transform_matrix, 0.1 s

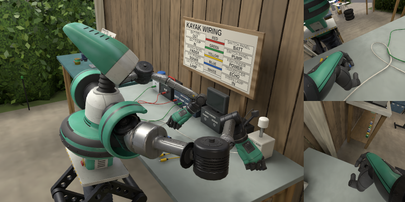R 514 -362 120, 38 19 -90, -1 -98 -20, 12, tips 17 28 106, 17 67 107, 6 43 74, -10 40 66, -21 39 60. L 465 134 57, 5 36 -93, 100 -8 2, 13, tips 17 -27 107, 17 -67 108, 6 -43 74, -10 -40 66, -22 -39 59. Base. Camera -255 -940 805, 43 80 -42, 88 -48 -1
right matrix: 0.924 -0.006 0.383 0.514 -0.084 -0.979 0.187 -0.362 0.374 -0.205 -0.905 0.120; gripper: 0.012; thumb: 0.017 0.028 0.106; index: 0.017 0.067 0.107; middle: 0.006 0.043 0.074; ring: -0.010 0.040 0.066; little: -0.021 0.039 0.060
left matrix: 0.070 0.996 0.054 0.465 0.928 -0.085 0.362 0.134 0.365 0.025 -0.931 0.057; gripper: 0.013; thumb: 0.017 -0.027 0.107; index: 0.017 -0.067 0.108; middle: 0.006 -0.043 0.074; ring: -0.010 -0.040 0.066; little: -0.022 -0.039 0.059
base: 0.000 0.000 0.000

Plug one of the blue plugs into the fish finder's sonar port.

right matrix: 0.924 -0.005 0.383 0.514 -0.083 -0.979 0.187 -0.362 0.374 -0.205 -0.905 0.120; gripper: 0.013; thumb: 0.018 0.027 0.106; middle: 0.006 0.044 0.074; ring: -0.010 0.040 0.065
left matrix: -0.186 0.979 -0.077 0.435 0.909 0.202 0.364 0.094 0.372 -0.002 -0.928 0.045; thumb: 0.018 -0.027 0.107; index: 0.017 -0.066 0.108; middle: 0.006 -0.044 0.074; little: -0.021 -0.040 0.060
